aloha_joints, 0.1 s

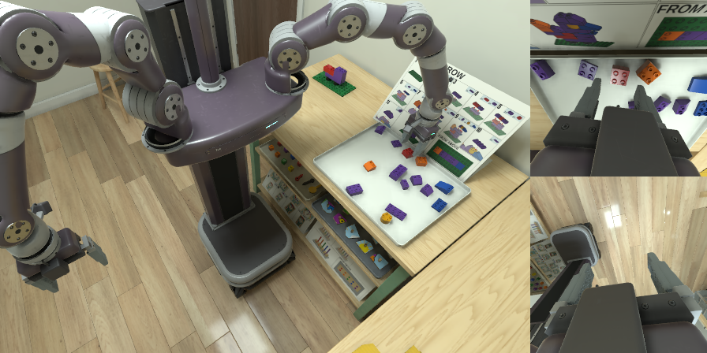R joints 60 11 41 94 0 34 -60, 239 -498 236, 0 0 -100, 0 -100 0, 94. L joints 55 59 26 64 0 31 25, 327 568 58, 0 0 -100, 98 -18 0, 58. Torso joints 795. Base. Camera 654 -273 866, -51 32 -80, 55 83 -2
[0.958, 1.034, 0.460, 1.116, -0.001, 0.536, 0.428, 0.62, 1.049, 0.192, 0.722, 1.632, -0.001, 0.597, -1.049, 1.00, 0.795, 0.000, 0.000, 0.000]

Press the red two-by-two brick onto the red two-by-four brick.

[0.959, 1.046, 0.459, 1.107, -0.002, 0.533, 0.419, 0.45, 1.049, 0.192, 0.722, 1.632, -0.001, 0.597, -1.049, 1.00, 0.795, 0.000, 0.000, 0.000]
